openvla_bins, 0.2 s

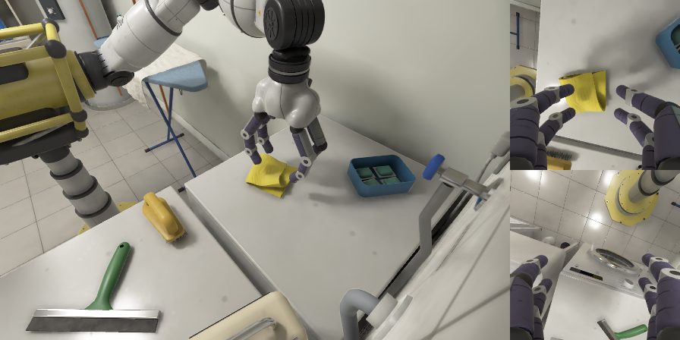R -703 141 515, 4 72 69, 48 -62 62, 202, tips 30 -117 235, 29 116 235, -29 116 235, -29 -116 235. L 71 -27 691, 1 71 70, 81 41 -42, 91, tips 29 58 234, 29 -58 235, -29 -58 234, -29 58 234. Camera 1396, -4 -72 -69

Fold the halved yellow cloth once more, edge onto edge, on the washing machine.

128 128 128 128 128 128 255 128 128 128 128 128 128 128 128 128 128 128 128 128 125 127 135 112 129 114 128 128 128 128 128 128 128 128 128 128 128 128
